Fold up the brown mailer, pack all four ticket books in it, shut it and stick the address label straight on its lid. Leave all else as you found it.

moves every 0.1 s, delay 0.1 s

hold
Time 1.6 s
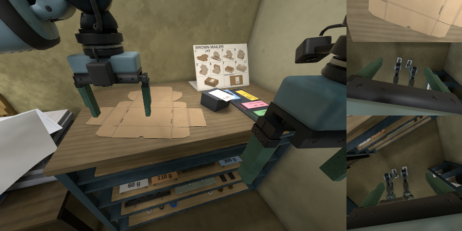C536 R540543270499600501600501503110e614510265 L471544308500600499600500502110e405508272 E498535

E501505
E503515
E504522
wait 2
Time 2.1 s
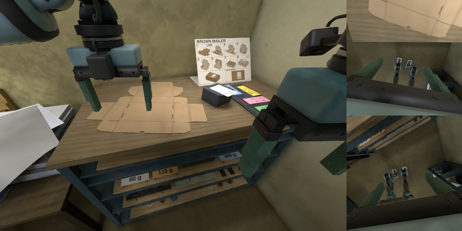C538 R541542270499600501600501502110e614509265 L472543308500600499600500501110e405506274 E499538

hold
hold
hold
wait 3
B507498502
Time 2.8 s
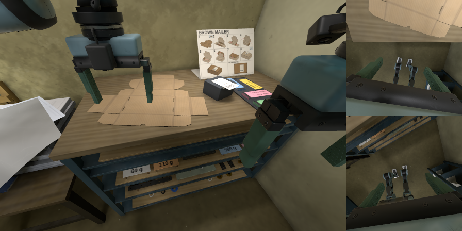C540 R541541270499600501600501501110e614508264 L472542309500600499600500501110e405506274 E499540

B518495504
B531491507
B542488510
B551486512
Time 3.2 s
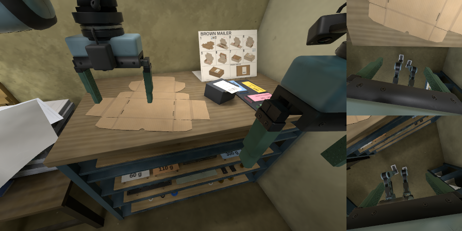C540 R541541270499600501600501501110e614508262 L472542309500600500600500501110e405506273 E499540

B557485513
B560484514
B560484514
B558484514
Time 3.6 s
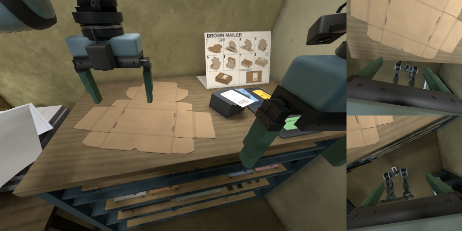C540 R541541270499600501600501501110e614508260 L472542309500600499600500501110e405505272 E499540

B553486512
B545488510
B534490508
B523493506
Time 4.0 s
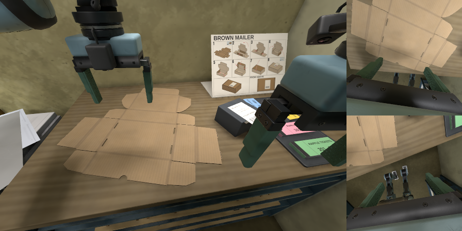C540 R541541270499600500600501501110e614508261 L472542309500600499600500501110e405505272 E499540

B510497503
hold
hold
hold
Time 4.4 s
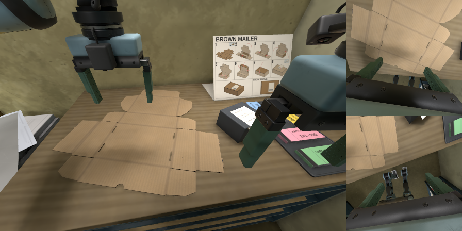C540 R541541270499600500600501501110e614508265 L472542309500600499600500501110e406506275 E499540

hold
hold
hold
hold
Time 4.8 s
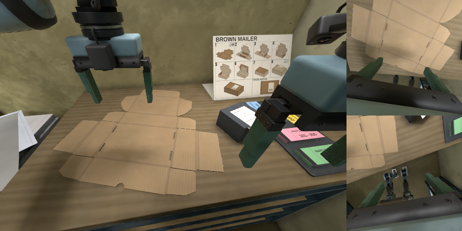C540 R541541270499600501600501501110e614508264 L472542309500600499600500501110e405505274 E499540

R491514505500502500460 L494513506500502500460
R482528511500504500460 L488528513500504500500
R476538515500505499460 L483538519500505500500
R473541516500506500460e479511521 L482540520500506500500
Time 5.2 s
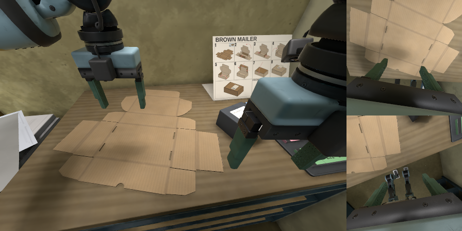C540 R536549273500600500600500497086e611510268 L469550312500600499600500497079e403509275 E499540

R472543516500506500460e477511521 L482541519500506500500
R473544516500506500460e477515521 L482542519501505500500
R476546514500506500460e478517519 L485545517501505500500
R481546512500505500465 L488545513500504500500
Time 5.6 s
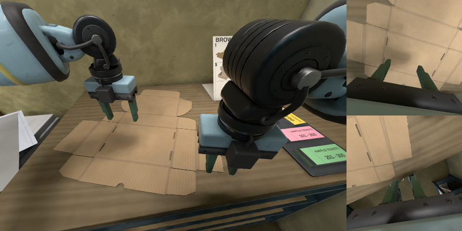C540 R524568280500600500599500489028e602515277 L461568321500600500599500488070e398519277 E499540

R489537507 L493535507
R495525502 L497523503501501500500e497507500
R499513500 L500511500
hold
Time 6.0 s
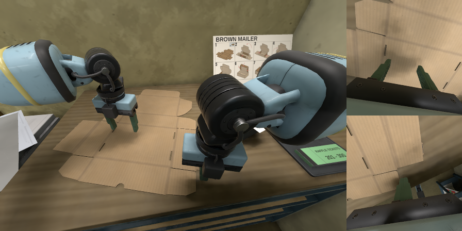C540 R520582282501600499599499485000e596523282 L459582323500600500599500485070e396526278 E499540

hold
hold
R500508498 L500506499
R500516497 L500512497
R500516498 L500514498
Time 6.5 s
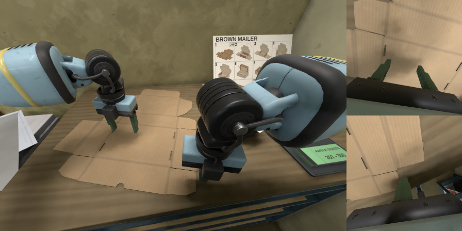C540 R520583282500600500599500485000e596524283 L459583323500600500599500485070e396527278 E499540

R500511499 L500512499
R500508499 L500510500
R500508500 L500509500
R500509500 L500509500
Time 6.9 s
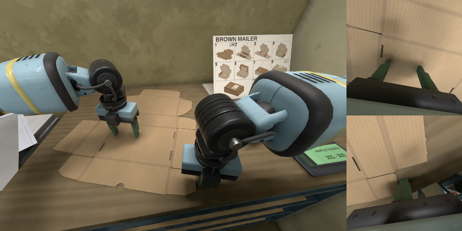C540 R520589281500600500599500486000e596527284 L459588322500600500599500485070e395530278 E499540

R500511500500500500500e499503501 L500510500
R500512500e499502501
hold
hold
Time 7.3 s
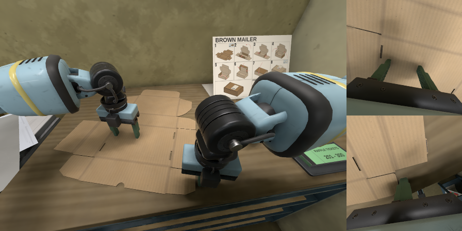C540 R520589282500600501599500486000e596527284 L459589323500600501599500485070e395530279 E499540

hold
R495507501
R491502502
R490496503500500503500
R494489502501500507500 L500510500
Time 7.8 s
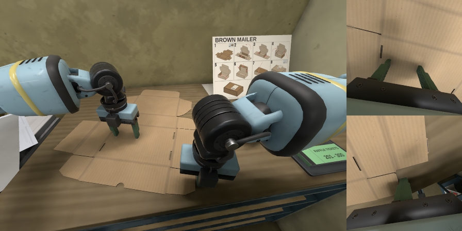C540 R518589282500600500599500486000e594527285 L459589323500600501599500485070e395530279 E499540

R495483502502500512500
R492482503502500515500
R490483503502500517500
R487484504502500517500
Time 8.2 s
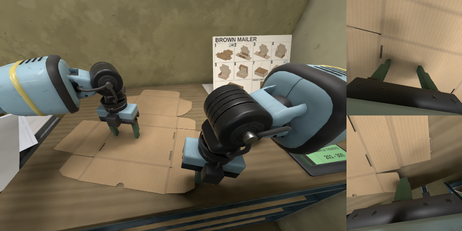C540 R517583282486599502598514486000e600527282 L459589323500600501599500485070e395530279 E499540

R483486504502500513500
R477489505501500509500e495499503
R468492506500500505500e479493510
R463494506
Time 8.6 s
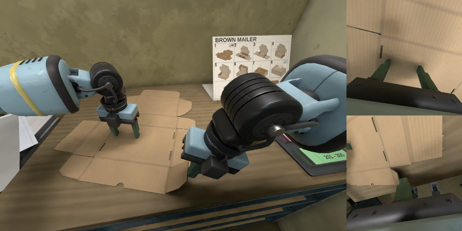C540 R510577283468595505594532487000e604529280 L459590323500600501599500485070e395530279 E499540

R462500506
R463506506
R468515505
R474521504
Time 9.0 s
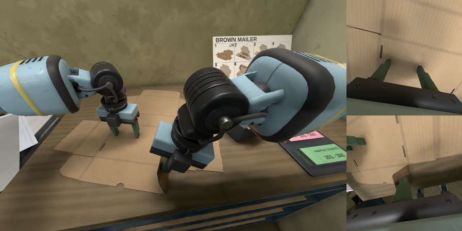C540 R494577285467594504593534487000e589527287 L459589323500600501599500485070e395530279 E499540

R483523504
R490521503
R496513502
R500503503
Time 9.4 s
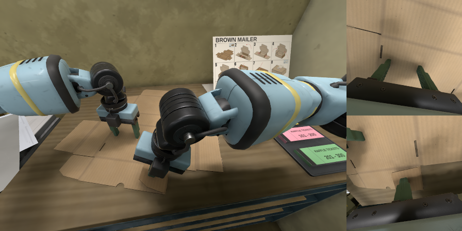C540 R486586287466594504593534487000e581532290 L459589323500600501599500485070e395530279 E499540

R504493514500500498500e501491499
R509486528500500495500
R517483537499500493500
R525486541499500492500
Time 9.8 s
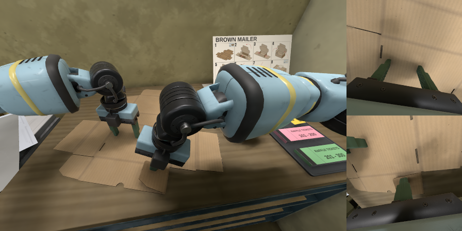C540 R488583292470595505594531487000e581529289 L459589323500600501599500485070e395530279 E499540

R532491540499500492500
R536496538499500492500
R538499536499500492500
R539500535499500491500
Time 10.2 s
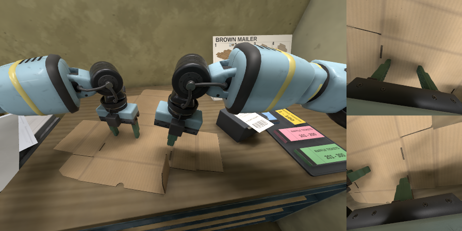C540 R501579309481598503597519486000e585528288 L459589323500600501599500485070e395530279 E499540

R539500535499500491500e507496497
R539502536499501492500e506495497
R536508536499500493500
R530515535499500493500
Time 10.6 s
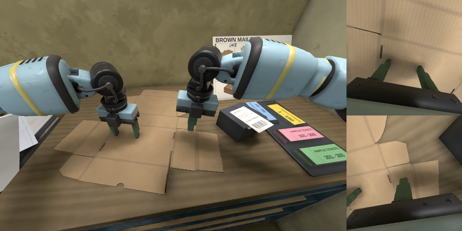C540 R518579324493600501599507485000e589527287 L459589323500600501599500485070e395530279 E499540

R519519528
R508520519
R501517511
R498512504
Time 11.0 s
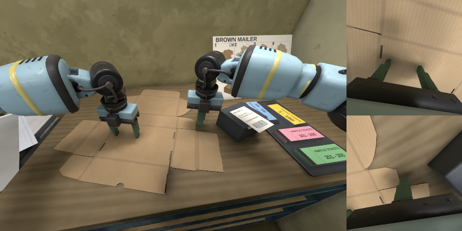C540 R528586335500600499599500486000e588531288 L459589323500600501599500485070e395530279 E499540

R495507502
R493502502
R494495501501500502500
R494488501501500507500
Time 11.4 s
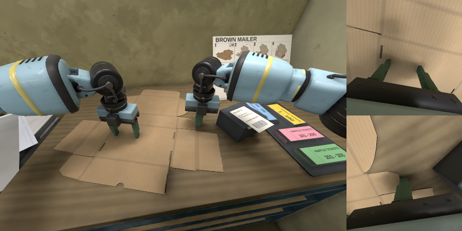C540 R527589336500600500599500485000e586532289 L459589323500600501599500485070e395530279 E499540

R492484501502500512500
R490483502502500515500
R488483502502499517500
R485484502502499517500
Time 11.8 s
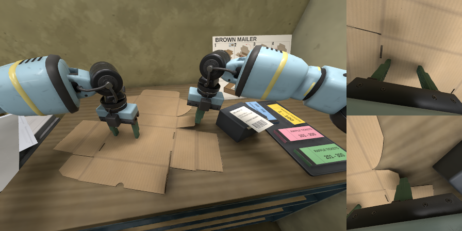C540 R525583337486599502598514485000e591532287 L459589323500600501599500485070e395530279 E499540

R481488502502500514500
R477491502501500509500
R467494504500499505500
R457498505e468495510
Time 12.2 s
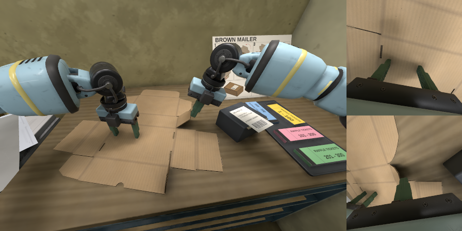C540 R519576338468595506594532486000e594533286 L459589323500600501599500485070e395530279 E499540

R456506506
R463506506
R469515505
R473521504
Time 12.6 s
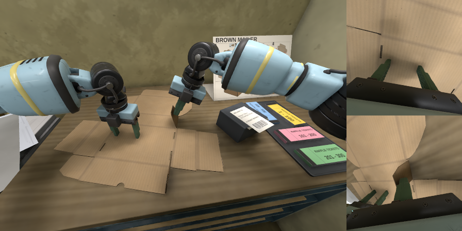C540 R503577340467594505593534487000e580533290 L459589323500600501599500485070e395530279 E499540

R482523503
R489521502
R496513502
R498504499500502500500
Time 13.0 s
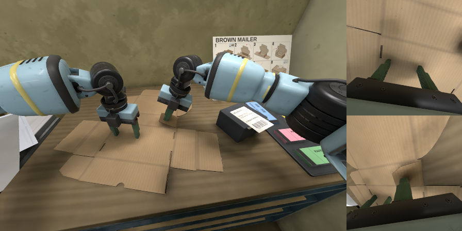C540 R494585341466594505593534487000e573537292 L459589323500600501599500485070e395530279 E499540

R499491487498507499500
R497482475495513497540 L499508500
R496481470493520496540 L495496501
R495485471491526497540 L488482505499500500480
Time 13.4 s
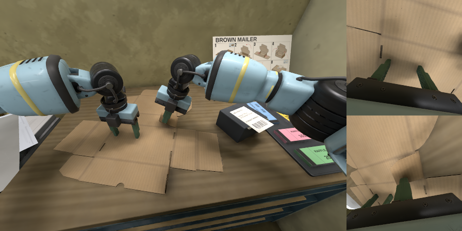C540 R493582335468595505592532476002e574534291 L459589323500600500599500485070e395530279 E499540

R495491475490530498540 L478473513
R495495479490533498540e498485497 L470475520501500500460
R494498482491534498540 L466486527501500500460
R493499483491533499531 L463495531500500500460
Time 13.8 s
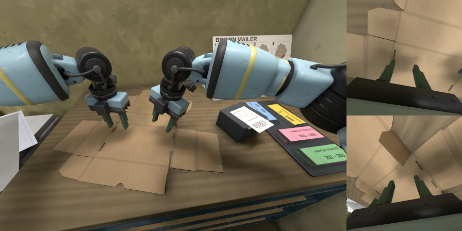C540 R491578324474596504573523436060e574527290 L450580328500600500599500485040e392527276 E499540

R491501485490532502500 L462500531
R488502487490531506500 L463501531
R483504490490529513500 L463501532
R479505493490528518500 L465502530
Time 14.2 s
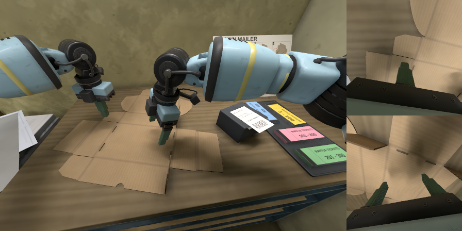C540 R487578317473596503534513407091e574525289 L434579341501600500599499485000e392529276 E499540

R479507496490527520500e515514501 L477508520
R480510496492525519500 L490512509e504501503
R486515497495516513500 L497508503e501501502
R492519498498507506500
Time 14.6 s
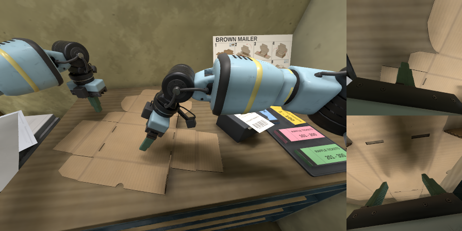C540 R478580315449586507492503400091e579530290 L424582350500600499599500485000e395531278 E499540

R497517500499502502500 L500501500
R499513500
R500509500
R500511500
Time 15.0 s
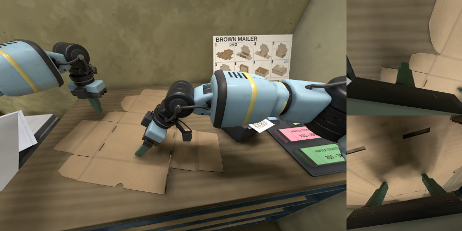C540 R475587314444583508486500401090e579535290 L424583350500600500599500485000e395531278 E499540

R500513500
R500516500
hold
hold
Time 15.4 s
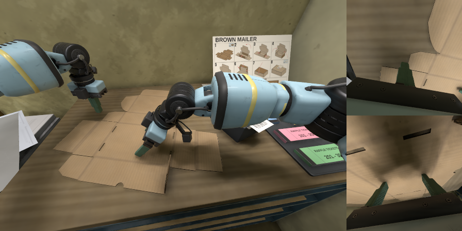C540 R475587315443582509486501401090e580535291 L424583351500600500599500485000e395531279 E499540

hold
hold
L499502502
L499502503
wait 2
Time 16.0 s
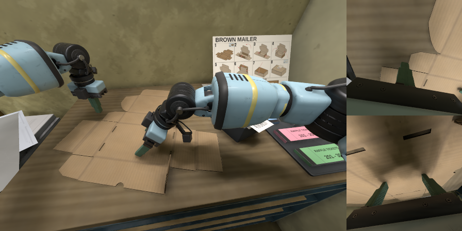C540 R475587315443582509486501401090e580535291 L423583351500600500599500485000e395531279 E499540

hold
L498512502
L498521503
L499520503
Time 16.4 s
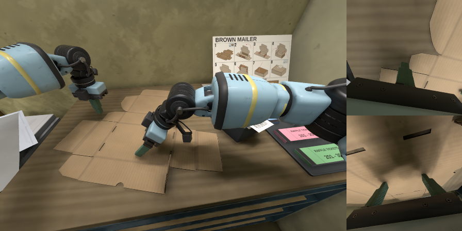C540 R475587315443582509486501401090e580535291 L423586351500600500599500485000e395532279 E499540

L502513502
L505507501
L507503500
L506496501499500497500
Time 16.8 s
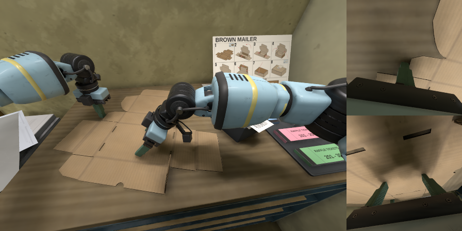C540 R475587315443582509486501401090e580535291 L424590351500600500599500485000e395535280 E499540

L503489501499500493500
R500516500 L505485501499500489500
L507483500498500485500
L510484500497501483500
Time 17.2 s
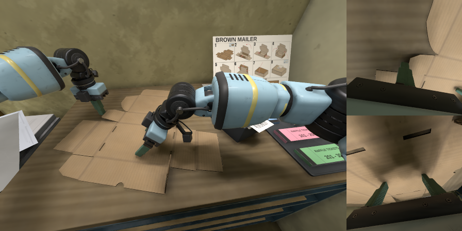C540 R475587315443582509486501401090e580535291 L426585351511599499598489486000e395534279 E499540

L513485499497501484500
L517487499498500487500
L522490498499500491500
L531493497499501495500e504497501
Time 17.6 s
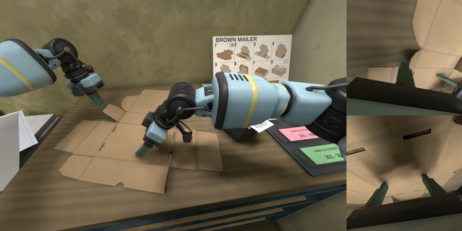C540 R475587315443582509486501401090e580535291 L431578350531595496594469486000e394535279 E499540

L538495496e509494505
L539500496
L536507497
L530516497
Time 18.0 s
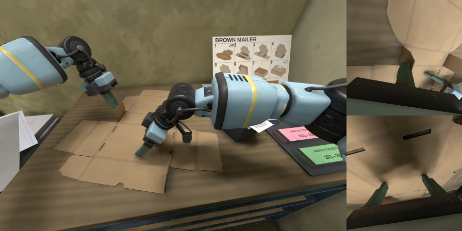C540 R475587315443582509486501401090e580536291 L447577348533594495593466486000e397534280 E499540

L525522498
L517524499
L510522500
L504513501
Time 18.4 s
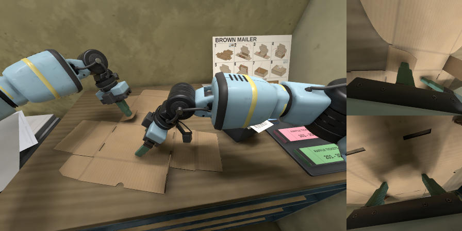C540 R475587315443582509486501401090e580536291 L457586346534594495593466486000e399537282 E499540

L500504499
L494494488500500502500
L488487475501499505500
Re497506501 L479484467501500507500e470483479
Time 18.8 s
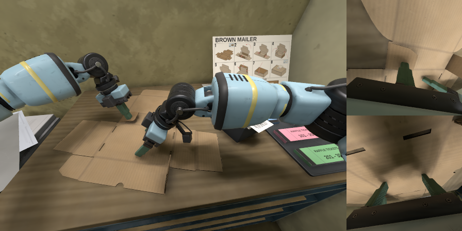C540 R475587315443582509486501401090e580535290 L456585342531595495594468486000e397538281 E499540

L473487463501500508500
L467493463500500509500
L463498464500500508500
L461500466500500508500
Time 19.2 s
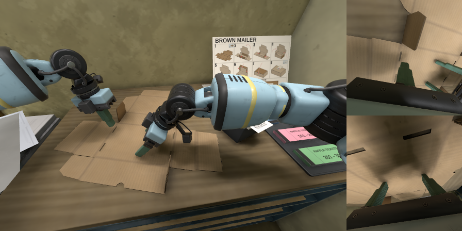C540 R475588315443582509486501401090e580536291 L444581327520598498597480485000e384533271 E499540

L460501466500500508500
L460501466500500509500
L461503467500500508500e476499466
L464509467500500508500
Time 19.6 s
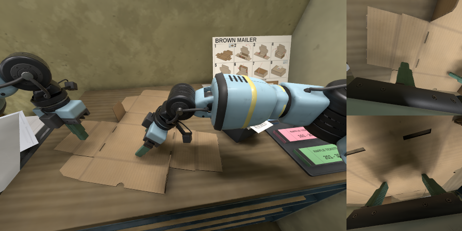C540 R475588315443582509486501401090e580536291 L427581311508600500599492485000e371533258 E499540

L468515467500500507500
L479519474
L491521483
L498517493
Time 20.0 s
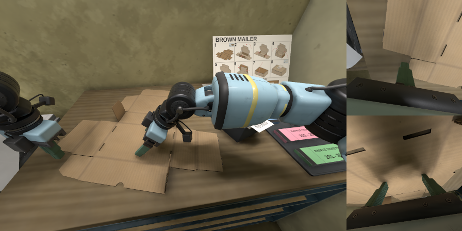C540 R475587315443582509486501401090e580536291 L415586298500600500599500485000e362535243 E499540

L501512498
L504507501
L507503501
L507498500499500497500
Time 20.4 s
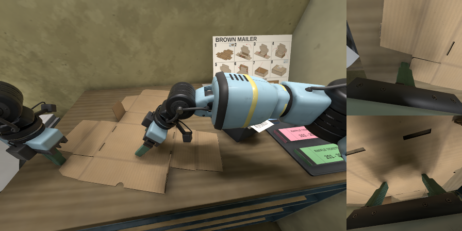C540 R475587315443582509486501401090e580536291 L416590297500600500599500485000e361537242 E499540

L505492500499500494500
L505485501499501489500
L508483500498501485500
L511483500498500483500
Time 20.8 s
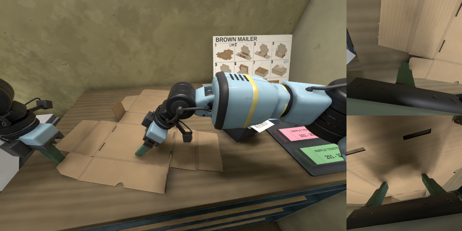C540 R475587315443582509486501401090e580536291 L418585297511599499598489485000e361537241 E499540

L513485499497500483500
L518488499498501486500
L523491498498501490500e502496503
L533493497e505494512
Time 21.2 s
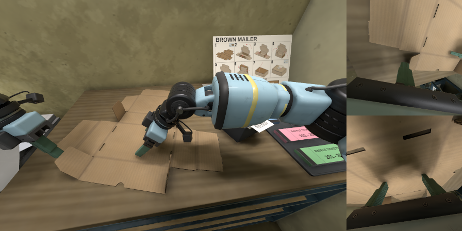C540 R475587315443582509486501401090e580536291 L423578296531595496594468486000e359537237 E499540

L537494496e508492517
L538500496e508493518
L535506497
L531515498
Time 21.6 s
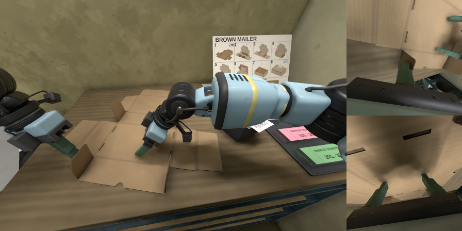C540 R475587315443582509486501401090e580536291 L439577293533594495593466486000e362534244 E499540

L526522498
L517523499
L510521500
L504513501
